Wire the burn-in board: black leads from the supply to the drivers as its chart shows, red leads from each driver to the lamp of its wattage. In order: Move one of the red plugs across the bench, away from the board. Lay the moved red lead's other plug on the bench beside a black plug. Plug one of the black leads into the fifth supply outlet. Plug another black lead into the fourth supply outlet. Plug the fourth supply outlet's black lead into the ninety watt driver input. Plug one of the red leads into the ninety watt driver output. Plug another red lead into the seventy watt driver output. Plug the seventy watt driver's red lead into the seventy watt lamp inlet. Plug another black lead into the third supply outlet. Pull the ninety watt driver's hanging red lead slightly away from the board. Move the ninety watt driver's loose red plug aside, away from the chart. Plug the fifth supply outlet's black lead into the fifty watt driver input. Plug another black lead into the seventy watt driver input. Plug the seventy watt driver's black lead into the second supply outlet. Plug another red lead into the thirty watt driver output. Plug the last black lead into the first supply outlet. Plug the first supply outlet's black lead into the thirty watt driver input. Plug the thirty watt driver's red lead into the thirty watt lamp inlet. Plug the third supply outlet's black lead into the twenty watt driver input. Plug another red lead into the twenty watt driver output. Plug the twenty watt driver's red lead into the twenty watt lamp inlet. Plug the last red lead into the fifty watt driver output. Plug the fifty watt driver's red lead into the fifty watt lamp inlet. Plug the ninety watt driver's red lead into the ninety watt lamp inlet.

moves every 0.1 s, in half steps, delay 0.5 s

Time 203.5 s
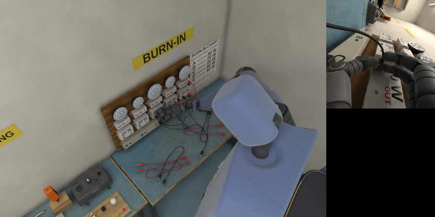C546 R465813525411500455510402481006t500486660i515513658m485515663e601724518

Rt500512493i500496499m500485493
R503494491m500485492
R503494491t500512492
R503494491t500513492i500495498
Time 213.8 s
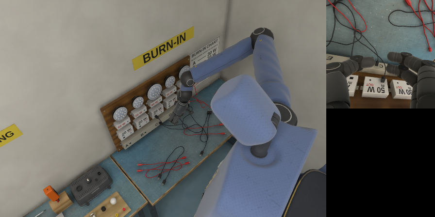C546 R500798507480597511440497420024t500476659i515523660m485523660e610669526

hold
hold
hold
R500496497
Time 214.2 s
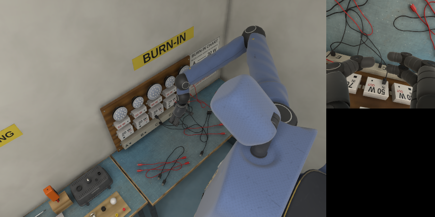C546 R501797505487598517439506421024t500476659i515523660m485523660e602667528

R500498497
hold
hold
R501498496
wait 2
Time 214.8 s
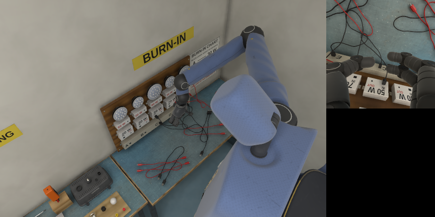C546 R501797505488598517439506421024t500476659i515523660m485523660e602667528

R506496497
R514498500
R531500505500502500500
R551502510500506500500
R574504516500514500500e578508489
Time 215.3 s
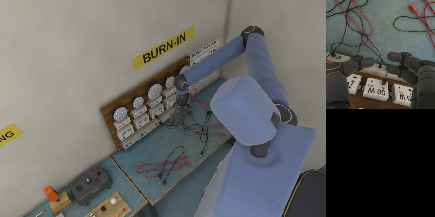C546 R501797505488598517439506421024t500476659i515523660m485523660e602667528

R591506521500520500500e594508483
R602510527500526500500e606512477
R609512533500532500500e614516468
R611516541501536499500e608520463
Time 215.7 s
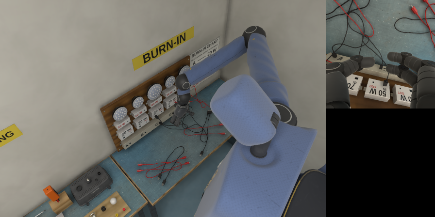C546 R507798506488598517438506422024t500476659i515523660m485523660e609668527

R608518546501538499500e603518463
R603522552501542499500e588516463
R594526558500542500500e580512466
R589528566500542500500
